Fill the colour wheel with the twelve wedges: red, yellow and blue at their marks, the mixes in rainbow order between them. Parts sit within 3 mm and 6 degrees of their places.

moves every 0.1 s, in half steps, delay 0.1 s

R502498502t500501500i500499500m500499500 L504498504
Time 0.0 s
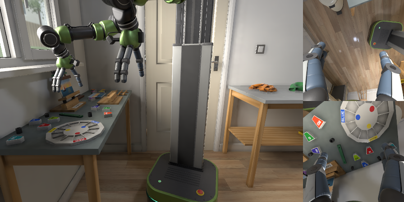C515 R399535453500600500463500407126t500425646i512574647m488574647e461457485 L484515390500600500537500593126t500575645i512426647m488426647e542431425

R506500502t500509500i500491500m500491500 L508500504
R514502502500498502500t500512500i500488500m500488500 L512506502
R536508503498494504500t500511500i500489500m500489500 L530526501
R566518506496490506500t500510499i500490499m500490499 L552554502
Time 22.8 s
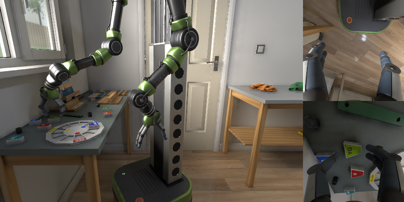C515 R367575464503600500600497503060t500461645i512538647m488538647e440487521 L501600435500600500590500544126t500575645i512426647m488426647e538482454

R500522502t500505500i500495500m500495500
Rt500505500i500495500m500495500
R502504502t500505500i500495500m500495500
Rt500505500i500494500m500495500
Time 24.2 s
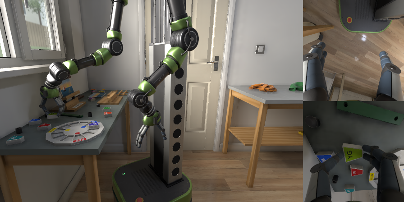C515 R368573464502600500600498501042t500470645i512529646m488529646e440487522 L501600435500600500590500544126t500575645i512426647m488426647e538482454

R582468429500544500500
R599482415500554498500
R607492407500560500500
R597498415500556500500
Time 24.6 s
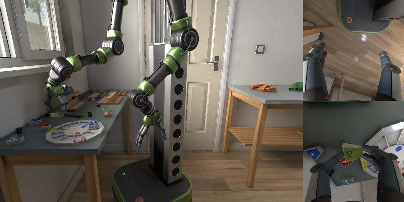C515 R379568453502600499598498479042t500470645i512529646m488529646e442486518 L501600435500600500590500544126t500575645i512426647m488426647e538482454

R580506430500546500500
R555512454500532498500
R531520475
R514522492
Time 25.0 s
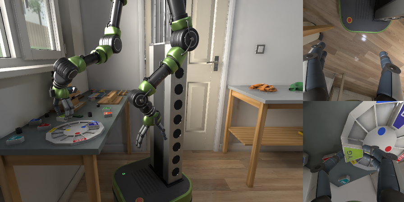C515 R394569440501600499587498451042t500470645i512529646m488529646e441484507 L501601435500600500590500544126t500575645i512426647m488426647e538482454

R504518498
R502512502
R500506502
hold
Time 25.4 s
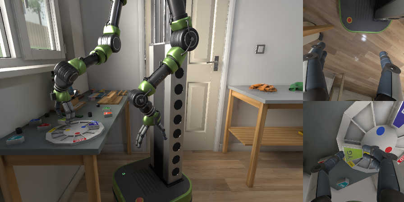C515 R395572439502600499586498449042t500470645i512529646m488529646e441482504 L501600435500600500590500544126t500575645i512426647m488426647e538482454

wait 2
R500502502
R500508502
R500514502
R502520502
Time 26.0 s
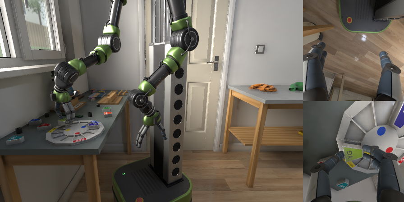C515 R395573439502600499586498450042t500470645i512529646m488529646e440482504 L501600435500600500590500544126t500575645i512426647m488426647e538482454

R502522502
R502522502
R500516502
R500510502
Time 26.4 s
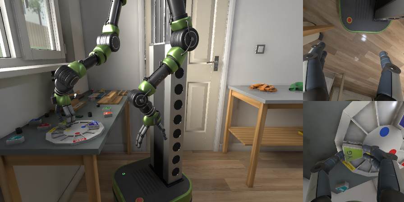C515 R395577439502600499586498450042t500470645i512529646m488529646e440481502 L501600435500600500590500544126t500575645i512426647m488426647e538482454

hold
hold
R502500502
hold
hold
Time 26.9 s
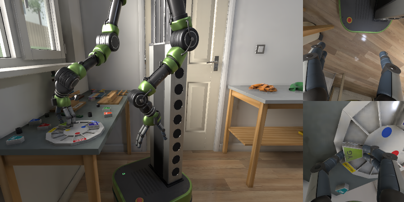C515 R395579439502600499586498450042t500470645i512529646m488529646e439481501 L501600435500600500590500544126t500575645i512426647m488426647e538482454

Rt500507499i500494499m500494499
Rt500502500i500498500m500498500
R500498502t500499500i500501500m500501500
R500492502t500498500i500502500m500502500
R498478504500498500500t500497500i500503500m500503500
R492464506500494500500t500496500i500504500m500504500
R467454517500482500500t500488500i500512500m500512500
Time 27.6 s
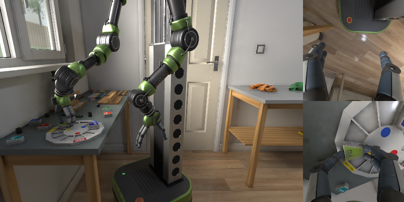C515 R395577439502600499587498450047t500467645i512532647m488532647e439481501 L501600435500600500590500544126t500575645i512426647m488426647e538482454

R437452534500468500500t500481500i500519500m500519500
R398458551500450500500t500475500i500525500m500525500
R370470566500436500500t500478500i500523499m500523499
R354482572500428502500t500483500i500517499m500517499
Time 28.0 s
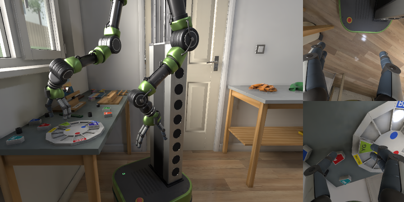C515 R383569445503600499595497470090t500446646i512553647m488553647e440484509 L501600435500600500590500544126t500575645i512426647m488426647e538482454

R354492572500426502500
R376502562498436504500
R403510549498452504500
R443516530498470504500
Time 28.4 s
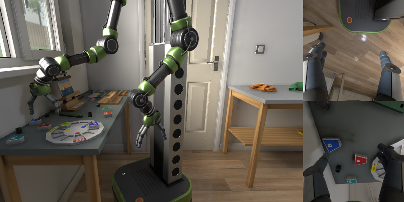C515 R360568457503600500599497510115t500433646i512565646m488565646e434485515 L501600435500600500590500544126t500575645i512426647m488426647e538482454

R472520515500486502500
R492520506
R500518502
hold
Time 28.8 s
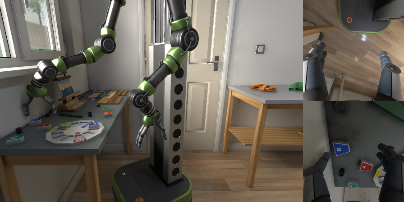C515 R354572459502600501598498519116t500433646i512565646m488565646e431484515 L501600435500600500590500544126t500575645i512426647m488426647e538482454

hold
hold
hold
R502506502
R502516502
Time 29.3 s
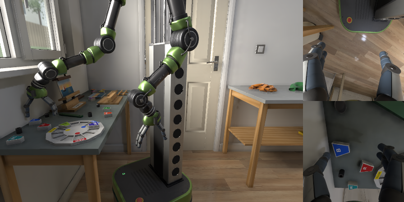C515 R354573459502600500598498519116t500433646i512565646m488565646e430483515 L501600435500600500590500544126t500575645i512426647m488426647e538482454

R502526500
R500532500
R502528500
R502520500
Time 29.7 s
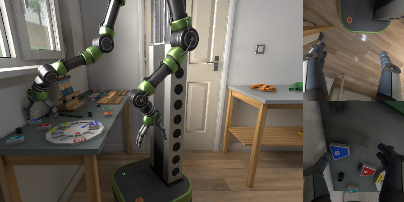C515 R354577459502600501598498519116t500433646i512565646m488565646e429483513 L501600435500600500590500544126t500575645i512426647m488426647e538482454

R502510500
R502504502
hold
hold
hold
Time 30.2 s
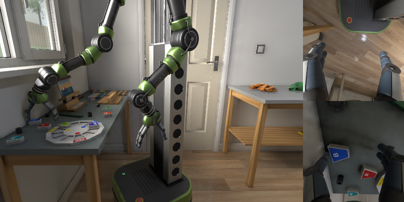C515 R354580459502600500598498519116t500433646i512565646m488565646e427482512 L501600435500600500590500544126t500575645i512426647m488426647e538482454

hold
Rt500505500i500494500m500494500
R500500500
hold
Rt500505500i500494500m500494500
R502500502t500505500i500494500m500494500
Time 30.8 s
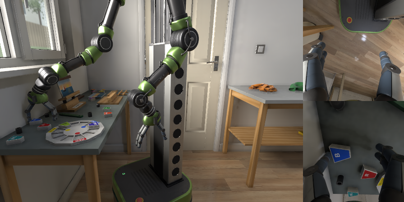C515 R354580459502600500598498519106t500437646i512560646m488560646e427482512 L501600435500600500590500544126t500575645i512426647m488426647e538482454

Ri500494500m500494500
Rt500505500i500494500m500494500
Rt500505500i500494500m500494500
Rt500505500i500494500m500494500
